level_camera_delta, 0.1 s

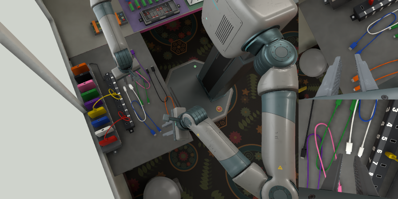R -109 1147 456, 1 100 0, -86 1 -51, 25. L 75 1056 175, -34 94 -2, -7 0 100, 30. Base. Camera 1226, 0 96 29, 100 0 0

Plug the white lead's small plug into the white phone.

R500517500500500500500 L500500500 B500500500
